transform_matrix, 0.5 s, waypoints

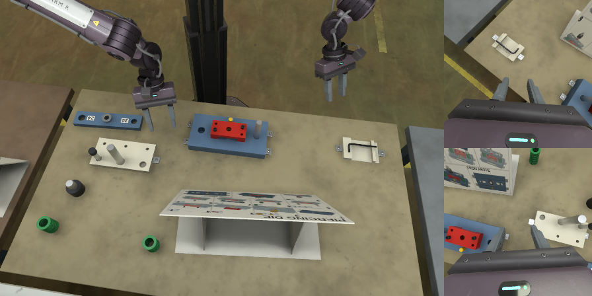R 390 -263 163, 44 -4 -90, -10 -99 0, 55. L 434 280 154, 50 8 -86, 15 -99 0, 40. Base. Camera 888 -227 902, -45 13 -89, 29 96 -1
right matrix: 0.892 -0.103 0.440 0.390 -0.094 -0.995 -0.043 -0.263 0.442 -0.003 -0.897 0.163; gripper: 0.055
left matrix: 0.853 0.152 0.499 0.434 0.132 -0.988 0.075 0.280 0.505 0.002 -0.863 0.154; gripper: 0.040
base: 0.000 0.000 0.000

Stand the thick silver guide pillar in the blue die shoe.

right matrix: 0.771 -0.517 0.371 0.381 -0.466 -0.856 -0.224 -0.415 0.434 0.000 -0.901 0.139
left matrix: 0.853 0.152 0.499 0.434 0.133 -0.988 0.075 0.279 0.504 0.002 -0.864 0.154
